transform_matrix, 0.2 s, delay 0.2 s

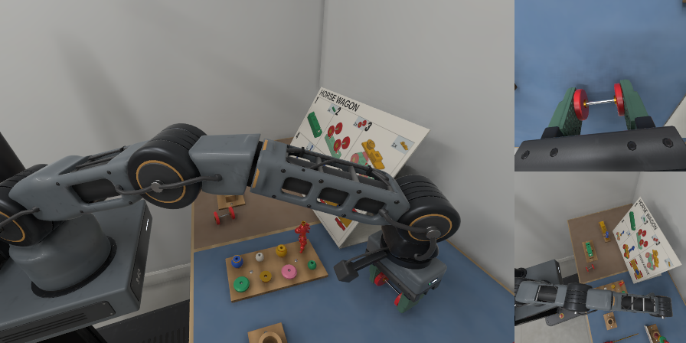R 651 -263 32, 7 0 -100, -12 99 0, 49. Base. Camera 377 -439 441, 20 83 -52, 96 -28 -7
matrix: -0.991 -0.118 0.069 0.651 -0.118 0.993 0.004 -0.263 -0.069 -0.004 -0.998 0.032; gripper: 0.049
base: 0.000 0.000 0.000

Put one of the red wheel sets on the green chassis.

matrix: -0.994 0.091 0.060 0.627 0.091 0.996 -0.007 -0.215 -0.060 -0.002 -0.998 0.100; gripper: 0.039
